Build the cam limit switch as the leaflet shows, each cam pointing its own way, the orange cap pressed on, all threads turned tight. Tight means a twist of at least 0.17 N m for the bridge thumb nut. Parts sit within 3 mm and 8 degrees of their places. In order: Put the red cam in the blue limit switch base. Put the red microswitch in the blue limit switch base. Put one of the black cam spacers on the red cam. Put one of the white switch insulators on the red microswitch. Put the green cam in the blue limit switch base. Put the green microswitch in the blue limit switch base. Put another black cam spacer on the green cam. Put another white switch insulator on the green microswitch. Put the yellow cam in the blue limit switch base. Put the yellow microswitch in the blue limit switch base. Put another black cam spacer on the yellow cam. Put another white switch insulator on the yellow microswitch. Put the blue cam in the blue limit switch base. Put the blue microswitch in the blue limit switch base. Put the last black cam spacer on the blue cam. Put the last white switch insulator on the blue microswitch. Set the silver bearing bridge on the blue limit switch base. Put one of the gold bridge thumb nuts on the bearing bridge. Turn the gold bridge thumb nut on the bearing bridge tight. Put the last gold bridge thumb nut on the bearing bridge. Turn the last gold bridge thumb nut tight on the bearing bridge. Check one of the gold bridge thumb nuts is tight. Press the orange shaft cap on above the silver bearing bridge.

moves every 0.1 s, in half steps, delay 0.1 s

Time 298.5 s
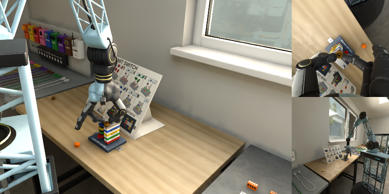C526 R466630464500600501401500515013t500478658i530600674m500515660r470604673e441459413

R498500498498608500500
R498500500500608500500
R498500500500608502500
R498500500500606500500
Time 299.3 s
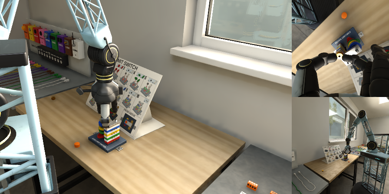C526 R467630464500600500510500600012t500479658i530599675m500515660r470603673e431458422

R498500498500612500500
R498500498500612502500
R498500498500612502500
R498500498500612500500
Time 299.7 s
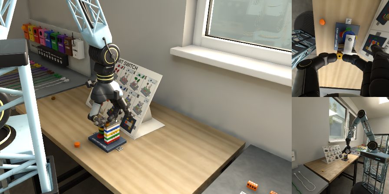C526 R468630464500600500577500564012t500479658i530599675m500515660r470603673e427459426

R498500498500612500500
R496500498500612500500
R496500498498612500500
R496500498498612500500
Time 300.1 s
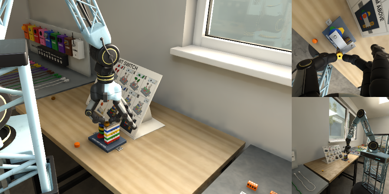C526 R468630463500600500600500491012t500479658i530599675m500515660r470603673e422459431

R496500498500612500500
R496500498500612500500
R496500498500612500500
R494500498500612502500
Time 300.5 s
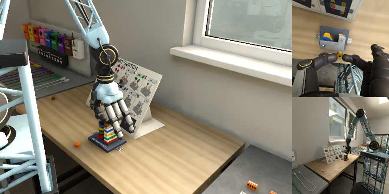C526 R468630463500600500564500423012t500480658i530599675m500515660r470603673e416460437

R494500498500612502500e471510527
R494500500498612502500
R494500500498612500500
R494502500498612500500
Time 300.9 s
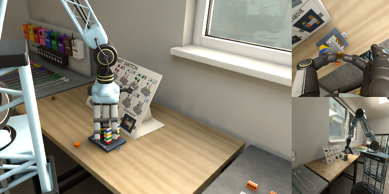C526 R467630463500600500491500400012t500480658i530599675m500515660r470603673e409462443

R494502500500612500500
R494502502500612500500e460518538
R494502502500610500500t500505497m500492496r500503498
R494502502498610502500t500501500m500499500r500501500
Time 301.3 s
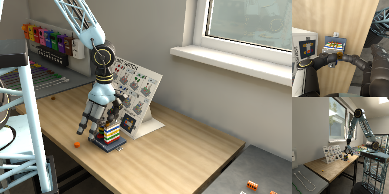C526 R467630463500600501424501436012t500479658i530599675m500515660r470603673e402466450

R494502502498598502500t500499500m500501500
R496502502498562500500
R496502500500524500500t500499500m500502500r500500501
Rt500499500m500502500r500498501
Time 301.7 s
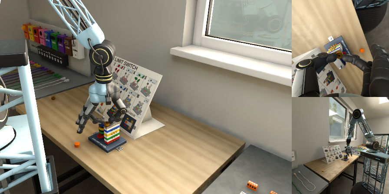C526 R466630463500600500403500478015t500477659i530599675m500516660r470604673e395470456

Rt500497499i500503498m500505500r500502499
Rt500496499
Rr500505497
R502500498500472500500t500499500i500508496r500508495
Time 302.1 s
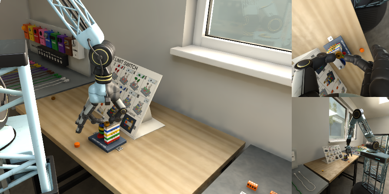C526 R466630463500600500403500477023t500474658i530602673m500520660r470605672e395470456

R502500498500432500500t500502500i500515491m500501500r500508494
R502498498500402500500i500514491r500513490
R502498498500390500500t500502500i500511491r500510492e546472452
R502500500500390500500i500509492r500510492
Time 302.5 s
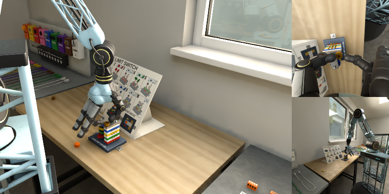C526 R466630463500600500431500427022t500475658i530617664m500521660r470612667e402465450

R504500500500390500500t500501500i500507494r500506495
R502500500500390500500r500507495
R500498500502390500500i500502498r500513489
R502498500502392500500
